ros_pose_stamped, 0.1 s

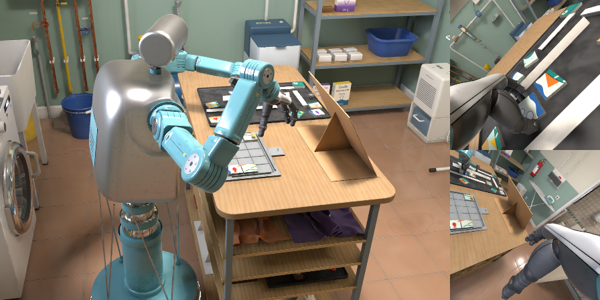R 360 -400 362, 0 0 -100, 92 38 0, 96, tips 15 -12 123, 21 106 124, 4 106 125. L 565 448 20, 1 0 -100, -25 -97 0, 52, tips 15 -14 125, 24 -80 125, 6 -81 125. Base. Camera -195 -1560 1050, 28 81 -52, 95 -32 2
right_pose: {position: {x: 0.3604, y: -0.4004, z: 0.3619}, orientation: {x: 0.555, y: 0.832, z: -0.001, w: 0.000}}
right_gripper: {position: 0.0960}
right_thumb: {thumb_x: 0.0150, thumb_y: -0.0120, thumb_z: 0.1231}
right_index: {index_x: 0.0212, index_y: 0.1056, index_z: 0.1243}
right_middle: {middle_x: 0.0041, middle_y: 0.1063, middle_z: 0.1253}
left_pose: {position: {x: 0.5652, y: 0.4477, z: 0.0196}, orientation: {x: 0.992, y: -0.125, z: 0.003, w: 0.000}}
left_gripper: {position: 0.0520}
left_thumb: {thumb_x: 0.0152, thumb_y: -0.0136, thumb_z: 0.1246}
left_index: {index_x: 0.0238, index_y: -0.0802, index_z: 0.1254}
left_middle: {middle_x: 0.0065, middle_y: -0.0810, middle_z: 0.1252}
base: {forward: 0.0000, left: 0.0000, turn_left: 0.000}

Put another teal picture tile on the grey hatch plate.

right_pose: {position: {x: 0.3606, y: -0.4002, z: 0.3621}, orientation: {x: 0.555, y: 0.832, z: -0.001, w: 0.000}}
left_pose: {position: {x: 0.5652, y: 0.4477, z: 0.0246}, orientation: {x: 0.992, y: -0.125, z: 0.002, w: 0.001}}
left_gripper: {position: 0.0358}
left_thumb: {thumb_x: 0.0152, thumb_y: -0.0236, thumb_z: 0.1236}
left_index: {index_x: 0.0238, index_y: -0.0752, index_z: 0.1251}
left_middle: {middle_x: 0.0064, middle_y: -0.0769, middle_z: 0.1251}
